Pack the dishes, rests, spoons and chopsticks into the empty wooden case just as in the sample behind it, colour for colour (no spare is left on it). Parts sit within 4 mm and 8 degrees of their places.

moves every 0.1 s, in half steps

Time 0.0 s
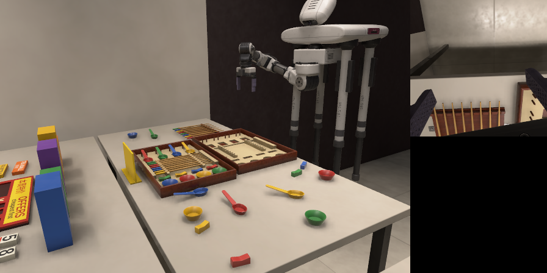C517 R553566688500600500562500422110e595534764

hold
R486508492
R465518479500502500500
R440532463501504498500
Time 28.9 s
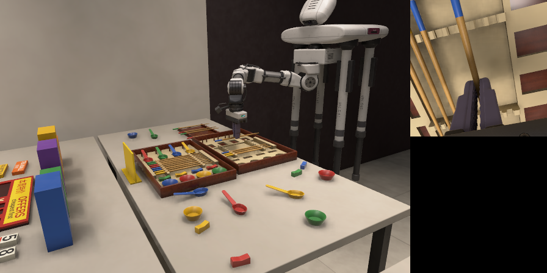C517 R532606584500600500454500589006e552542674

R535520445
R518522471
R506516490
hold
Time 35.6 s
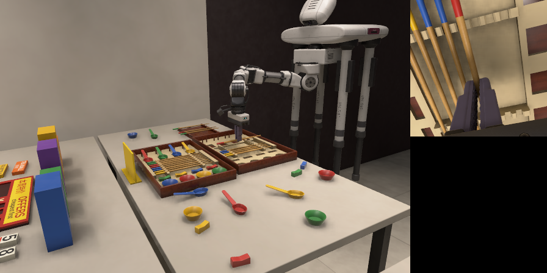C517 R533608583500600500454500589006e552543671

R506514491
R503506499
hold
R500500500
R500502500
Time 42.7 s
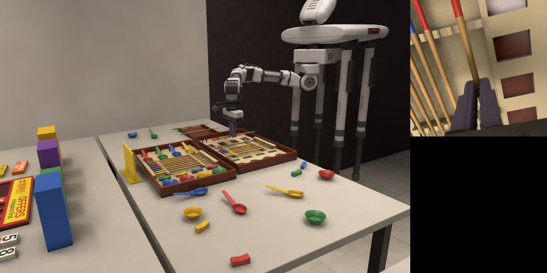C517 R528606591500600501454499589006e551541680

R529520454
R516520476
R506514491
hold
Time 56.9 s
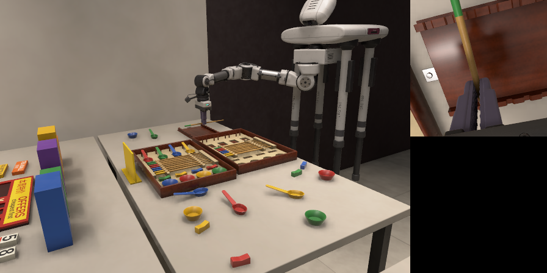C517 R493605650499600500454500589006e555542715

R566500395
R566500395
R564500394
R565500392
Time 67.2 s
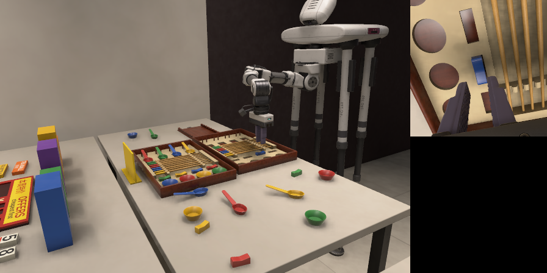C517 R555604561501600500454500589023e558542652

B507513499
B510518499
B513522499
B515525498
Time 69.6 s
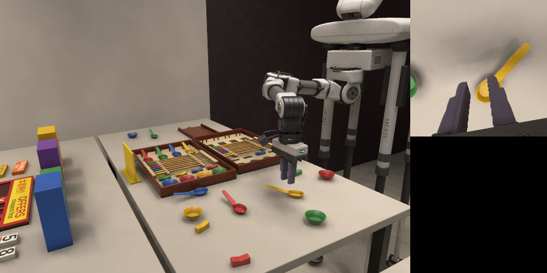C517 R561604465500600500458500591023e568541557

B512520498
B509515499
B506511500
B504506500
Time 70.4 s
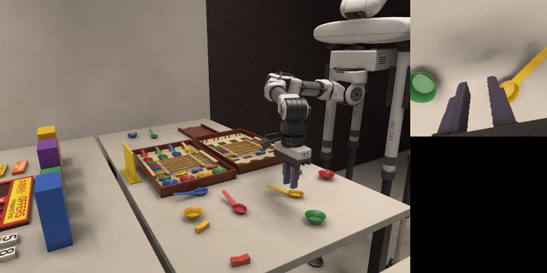C517 R561603459500600500458500591023e568541549

hold
hold
R511500483500506500500
R523500460500514500500
R537502435500522500500
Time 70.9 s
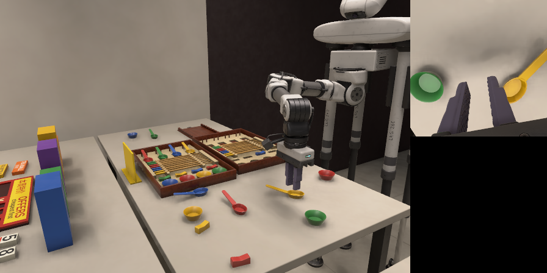C517 R563603455500600500462500593023e570542545

R544502423500526500540
R543504425500526500540
R536508437500522500540
R524512458500516500540
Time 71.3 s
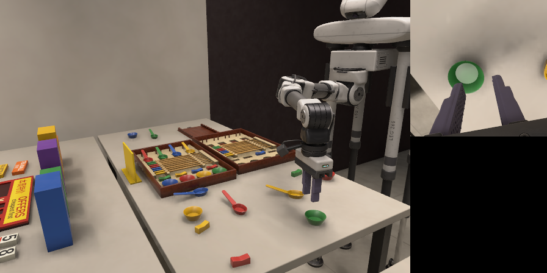C517 R572604440500600500479500598041e578543530

R514514476499510502535
hold
R501502496500502500500
hold
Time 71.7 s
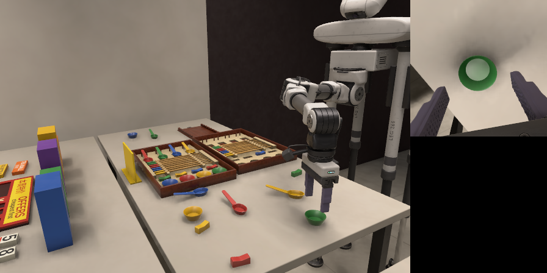C517 R573606437500600500484500599076e580544527

hold
R500524500500500500496
R503548499
R503556499500498500500
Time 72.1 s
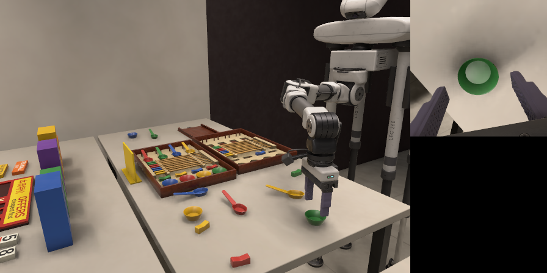C517 R574611436500600500484500599073e580547526

R503548499
R500532500
R500518500500500500477
hold
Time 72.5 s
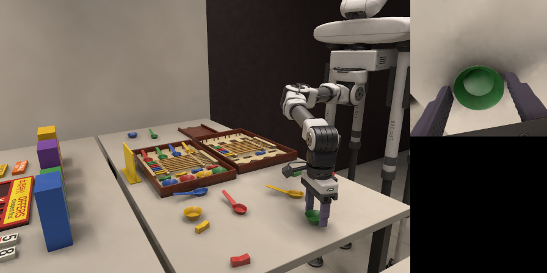C517 R574618436500600500483500599058e580551526

hold
R500498500
hold
R500498500500500500491
hold
R500496500
R500482500
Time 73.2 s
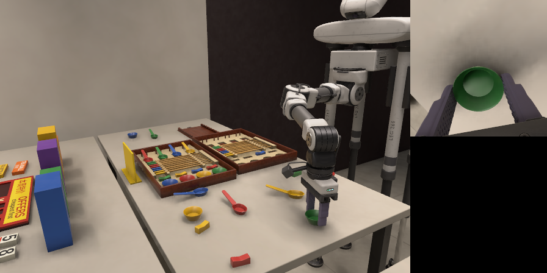C517 R574618436500600500483500599055e580550526

R500464504500502500500
R500438522500506500500
R501422546500510500500
R500434580500514500500
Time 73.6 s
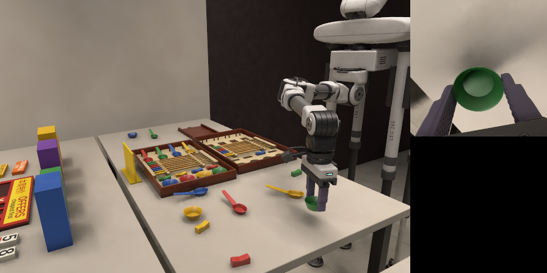C517 R574606441500600500487500599055e577543531

R502462608500516500500
R501484626501516498500
R504496629501514498500
R504500629501514498500
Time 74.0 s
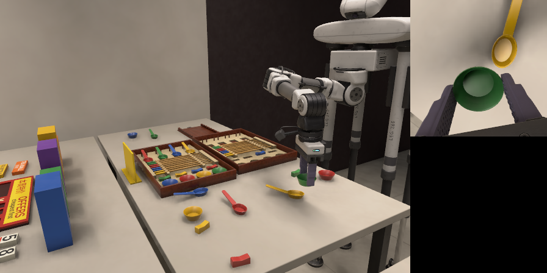C517 R574601465499600499498501600055e567536555

R504500629501514498500
R502500628501516498500
R502500628503516499500e496488621
R504500629503514499500
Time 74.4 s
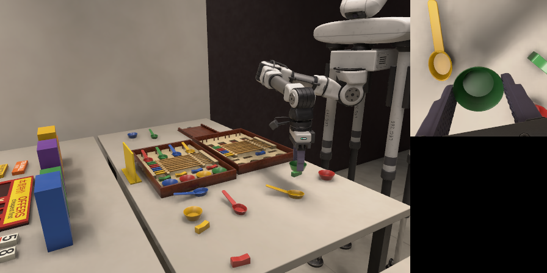C517 R575601491499600499509501600055e565532581

R504502629501514498500
R502502628500516500500
R502500628501516498500
R503500626501514498500
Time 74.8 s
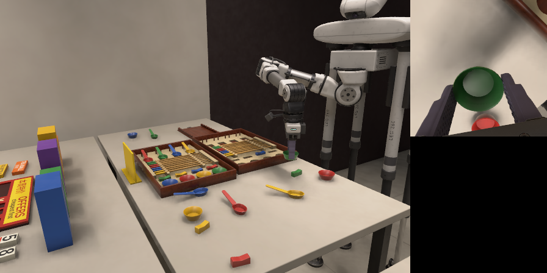C517 R575601518500600500520501598055e570529608

R503500626501514498500
R503502626500514500500e568504625
R504504623500514500500
R503512605501514498500
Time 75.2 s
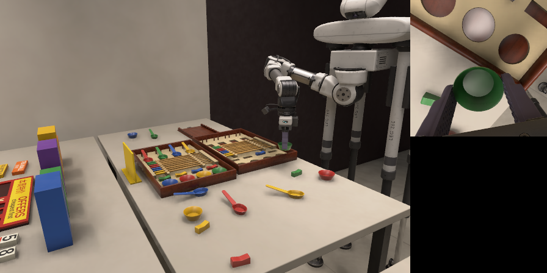C517 R576602544500600499530501595055e584530634

R501520582503510499500
R501526550502506501500
R501524524500504500500
R501514507
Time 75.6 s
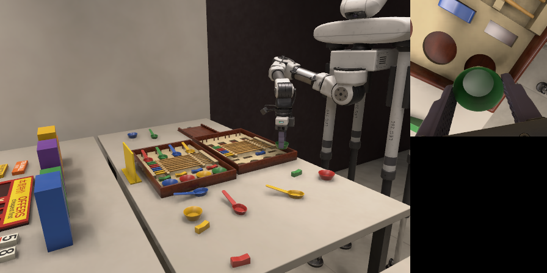C517 R577607556500600500535500594055e592532644

hold
hold
R498500499
R498502499
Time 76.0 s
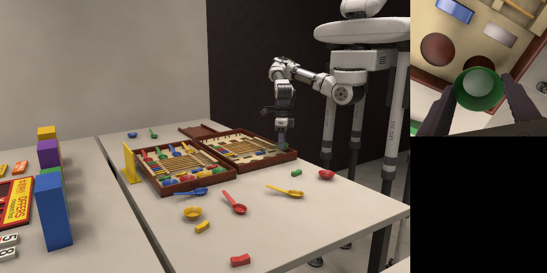C517 R576607556500600500535500594055e592532644

R499516502
R499530502
R500538500
R500536500
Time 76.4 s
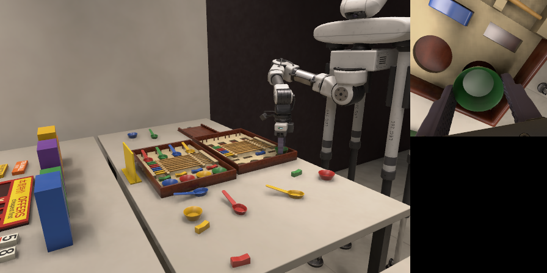C517 R576613557500600500535500594055e591534644

R500526500
R500516500500500500510
R500508500500500500507
R500504500
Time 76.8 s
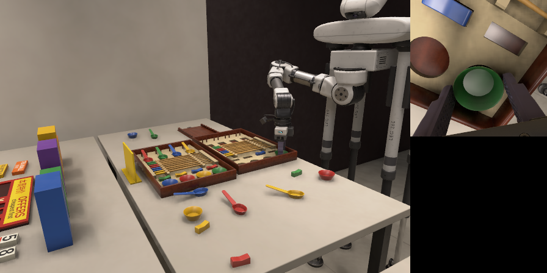C517 R576617557500600500535500594065e590536644

hold
hold
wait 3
R499472502
R501446498
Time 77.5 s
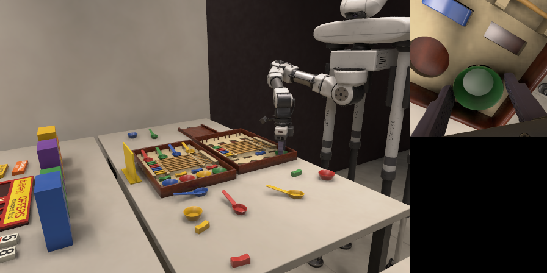C517 R576615557500600500535500594062e591535644

R507440488
R515450474
R525466454502500501500
R536480437502502501514e453486445
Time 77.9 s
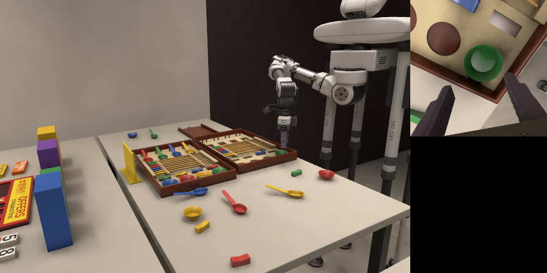C517 R579604551500600500535500594062e589529640

R547492420500500500500
R553498407
R557500400
R559500397e432522375
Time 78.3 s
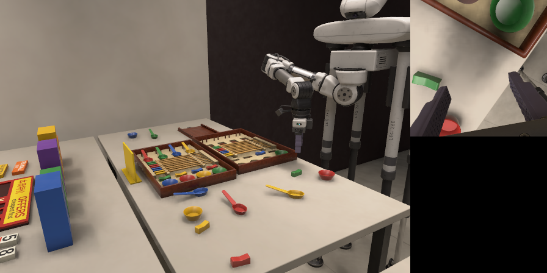C517 R590603533500600500535500594076e576526620

R559500397e438534371
R558504398
R550508412
R541512430
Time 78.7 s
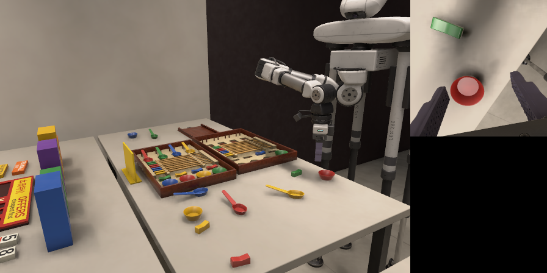C517 R602604512500600500535500594076e566530594

R525516454
R512516475
R506512490
hold
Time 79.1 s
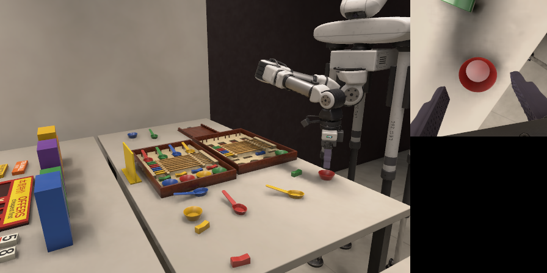C517 R606607506500600500535500594076e565531584

R500500500
hold
hold
hold
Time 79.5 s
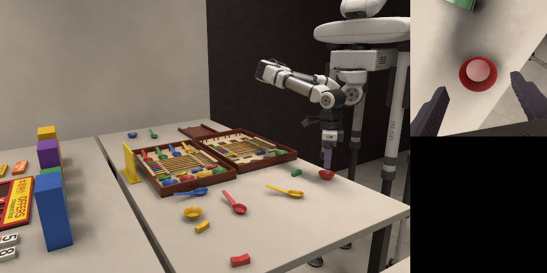C517 R606607505500600500535500594076e565531584

R501522498500502500496
R501546496
R503554499
R500546500
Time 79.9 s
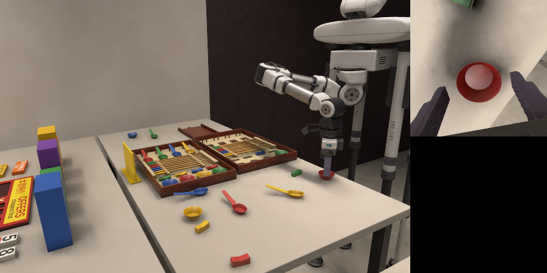C517 R606615505500600500536500593074e564534582

R500530500
R500516500500500500477
hold
R500500500
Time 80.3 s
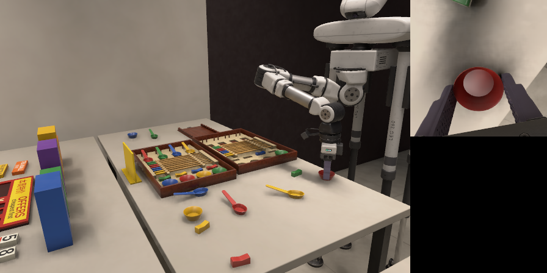C517 R606618505500600500536500593056e564536581

hold
hold
R500482500
R497460501500500500490
R480434513
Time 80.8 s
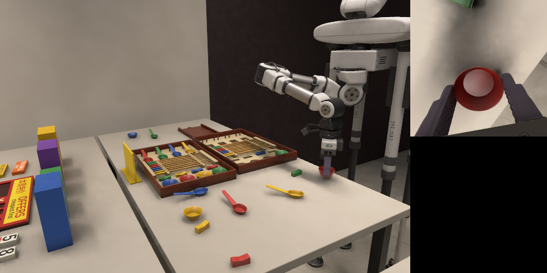C517 R606613505500600500536500593056e564534582

R456420528e513472564
R426436544
R403466558
R391488566
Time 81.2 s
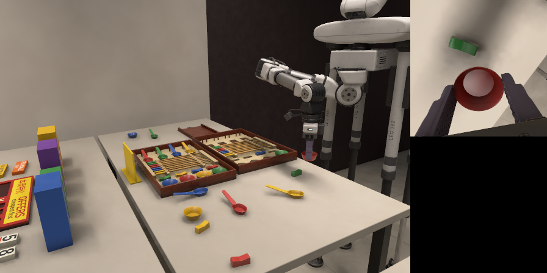C517 R589602515500600500536500593056e567530600

R390496570
R390500570
R391502568
R389502567e524518559
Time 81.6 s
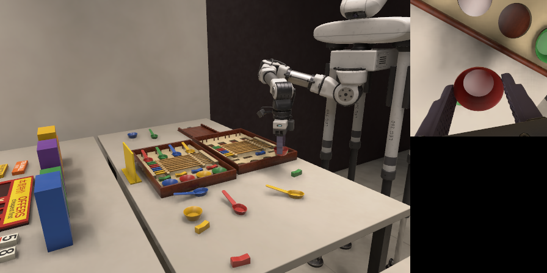C517 R566602530500600500536500593056e573533618

R392504564e520522551
R408512558
R427522546
R455526527
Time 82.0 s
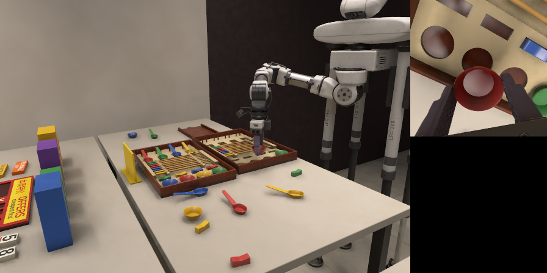C517 R548605541500600500536500593056e576537626

R480526511499498502500
R495516502
hold
hold
